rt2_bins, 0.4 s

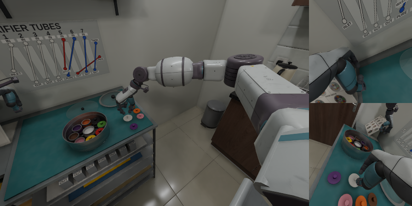R 726 -274 921, 0 1 -100, 44 90 1, 5, tips 21 40 153, 23 77 155, 8 55 93. L 1034 187 997, 0 0 -100, -100 -7 0, 15, tips 24 -33 133, 26 -83 135, 8 -54 93. Base. Camera 197 -55 1420, 60 -50 -62, -64 -77 0

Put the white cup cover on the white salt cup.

0 128 128 124 128 128 127 241 128 128 128 128 128 128 128 128 128 128 128 128 128 128 128 222 128 128 128 128 128 128 128 128 128 128 128 128
